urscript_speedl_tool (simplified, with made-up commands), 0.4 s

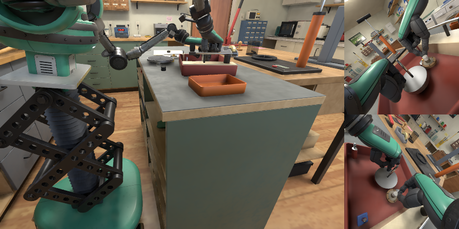R 168 143 818, 2 100 2, 70 -3 71, 0, tips 16 44 122, 18 51 124, 6 45 62, -10 43 56, -22 42 51. L 166 161 925, 40 91 -13, -86 42 28, 0, tips 21 -43 80, 18 -46 124, 6 -44 74, -10 -40 67, -22 -39 60. Base. Camera 1057, 1 47 88, 100 -1 0

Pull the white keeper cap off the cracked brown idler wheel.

right: speedl(in_tool([0.000, 0.000, 0.000, 0.00, 0.00, 0.00]), a=5)
right: rq_move(255)
right: set_thumb([-0.013, -0.049, 0.028])
right: set_index([-0.011, 0.055, 0.028])
right: set_middle([0.000, -0.005, 0.030])
right: set_ring([0.001, -0.006, 0.024])
right: set_little([0.001, -0.007, 0.022])
left: speedl(in_tool([0.000, 0.000, 0.000, 0.00, 0.00, 0.00]), a=5)
left: rq_move(255)
left: set_thumb([0.000, 0.000, 0.000])
left: set_index([0.000, 0.000, 0.000])
left: set_middle([0.000, 0.000, 0.000])
left: set_ring([0.000, 0.000, 0.000])
left: set_little([0.000, 0.000, 0.000])
set_base([0.000, 0.000, 0.000])
